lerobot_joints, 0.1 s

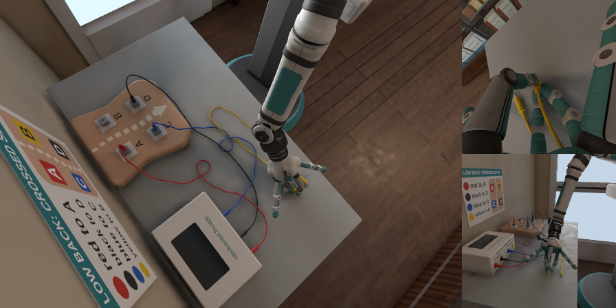R joints -26 69 91 108 41 24, 555 417 24, 12 76 -64, -11 -63 -77, 7, tips 0 -18 146, 112 -36 130, 6 6 147, -7 6 147, -112 -37 130. Torso joints 760. Base. Camera 835 265 804, -29 -10 -95, -64 76 11
{"j1.pos": -26.0, "j2.pos": 69.2, "j3.pos": 91.4, "j4.pos": 108.3, "j5.pos": 41.1, "j6.pos": 24.3, "grip.pos": 5, "thumb_x.pos": 0.0, "thumb_y.pos": -17.8, "thumb_z.pos": 145.8, "index_x.pos": 111.8, "index_y.pos": -36.3, "index_z.pos": 130.2, "middle_x.pos": 6.2, "middle_y.pos": 5.8, "middle_z.pos": 146.8, "ring_x.pos": -6.5, "ring_y.pos": 6.0, "ring_z.pos": 147.1, "little_x.pos": -112.5, "little_y.pos": -36.6, "little_z.pos": 129.6, "t1.pos": 760.3, "forward.pos": 0.0, "left.pos": 0.0, "turn_left.pos": 0.0}

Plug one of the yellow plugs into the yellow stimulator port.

{"j1.pos": -26.0, "j2.pos": 68.1, "j3.pos": 92.3, "j4.pos": 108.0, "j5.pos": 41.1, "j6.pos": 24.6, "grip.pos": 0, "thumb_x.pos": 0.0, "thumb_y.pos": -12.2, "thumb_z.pos": 143.5, "index_x.pos": 105.5, "index_y.pos": -34.2, "index_z.pos": 135.4, "middle_x.pos": 1.2, "middle_y.pos": 2.0, "middle_z.pos": 143.4, "ring_x.pos": -1.2, "ring_y.pos": 1.8, "ring_z.pos": 143.4, "little_x.pos": -105.3, "little_y.pos": -34.6, "little_z.pos": 135.7, "t1.pos": 760.3, "forward.pos": 0.0, "left.pos": -0.2, "turn_left.pos": 0.0}
